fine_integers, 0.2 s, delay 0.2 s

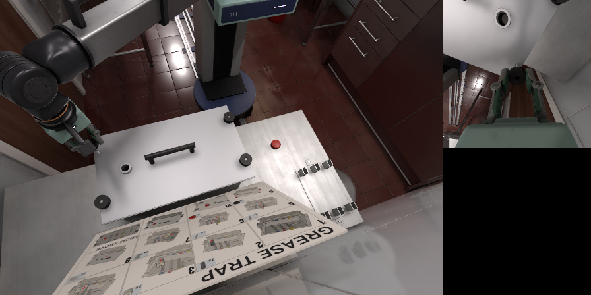R 608 -622 244, 0 0 -100, 48 -87 0, 32. Camera 931 -418 767, -38 19 -91, 32 95 6
60810,-62179,24413,30375,7849,18,3166

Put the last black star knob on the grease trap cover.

60837,-62320,23413,30323,8061,31,30
